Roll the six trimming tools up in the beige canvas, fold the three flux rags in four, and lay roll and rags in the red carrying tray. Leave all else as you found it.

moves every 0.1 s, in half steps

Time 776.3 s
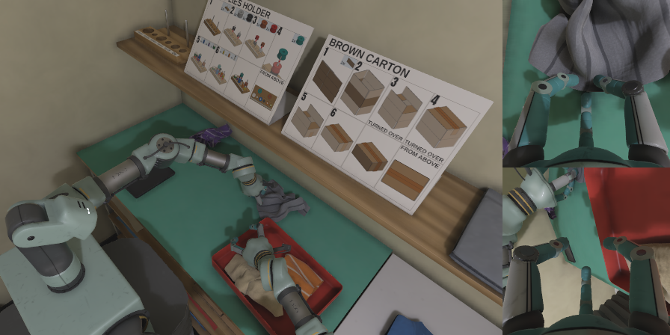C546 R512732396472554579462570439059t500462647i532519647m468518647e551689284 L525757461532592522530513405025t500520646i518490646m482489646e441676436

Lt500496500i496502500m503502500
Lt500496500i496502500m504502500
Lt500495500i496502500m504503500
Lt500496500i496502500m504502500
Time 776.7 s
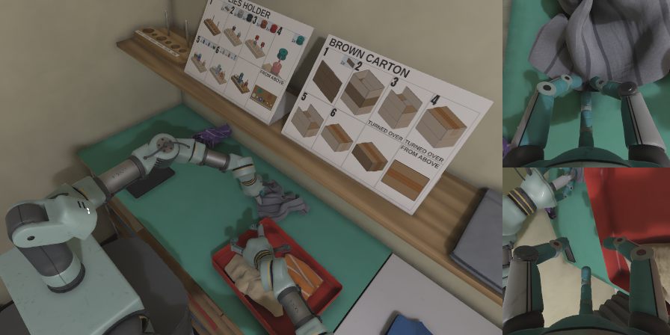C546 R512732396472554579462570439059t500462647i532519647m468518647e551689284 L525757461532592522530513405015t500515646i514492647m486492647e441676436

Lt500496500i496502500m504502500
Lt500496500i496502500m504502500
Lt500496500i496503500m504503500
Lt500496500i495503500m504503500
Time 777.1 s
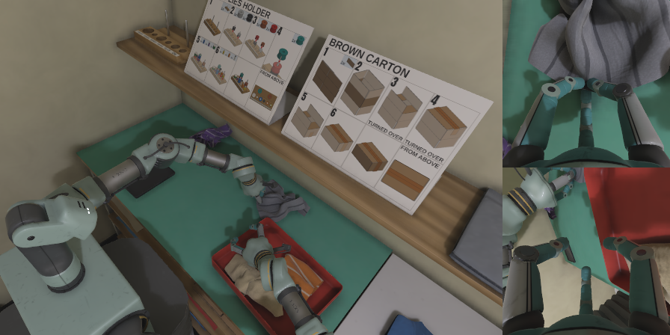C546 R512732396472554579462570439059t500462647i532519647m468518647e551689284 L525757461532592522530513405007t500510646i510494647m489494647e441676436

Lt500495500i495503500m505503500
Lt500495500i495503500m505503500
Lt500494499i494503499m506504499
Lt500492498i493504498m503502498
